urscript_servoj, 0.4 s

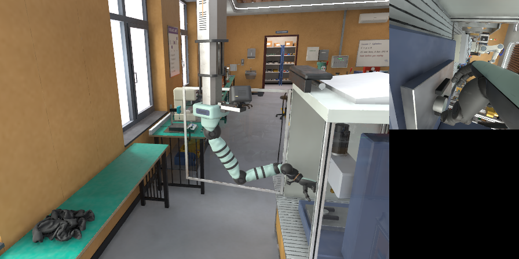R joints -39 24 91 47 -46 -88, 600 247 930, 65 -51 -57, 62 79 0, 67, tips 15 6 124, 24 88 125, 5 88 125, -11 40 66, -27 37 60. Torso joints 253. Base. Camera 1057 -1261 1825, -66 69 -30, 73 69 -3
servoj([-0.6878, 0.4190, 1.5833, 0.8249, -0.8021, -1.5276])
rq_move(77)
set_thumb([0.015, 0.006, 0.124])
set_index([0.024, 0.088, 0.125])
set_middle([0.005, 0.088, 0.125])
set_ring([-0.011, 0.040, 0.066])
set_little([-0.027, 0.037, 0.060])
set_torso([0.253])
set_base([0.000, 0.000, 0.0000])

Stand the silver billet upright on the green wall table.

servoj([-0.6683, 0.4769, 1.4781, 0.8473, -0.7620, -1.4907])
set_thumb([0.015, 0.005, 0.124])
set_ring([-0.012, 0.040, 0.066])
set_little([-0.027, 0.038, 0.059])
